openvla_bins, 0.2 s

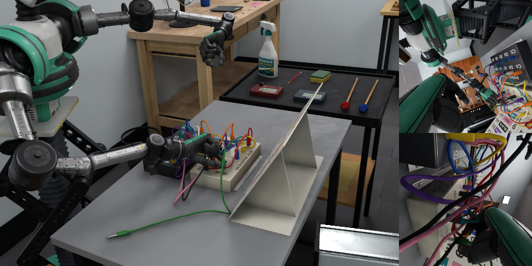R 66 90 1272, 87 49 1, 31 -55 77, 2, tips 13 35 125, 16 58 125, 6 45 63, -10 43 56, -22 42 51. L 58 -248 1506, 27 77 -58, 96 -17 21, 8, tips 15 -30 124, 15 -63 125, 6 -43 74, -10 -40 66, -22 -39 59. Base. Camera 1550, -7 -89 -46

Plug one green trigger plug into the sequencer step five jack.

128 128 128 128 128 128 0 128 128 128 128 128 128 128 128 128 128 128 128 128 128 128 128 128 128 128 128 128 23 128 128 128 128 128 128 128 128 128 128 128 128 128 128 128 128 128 128
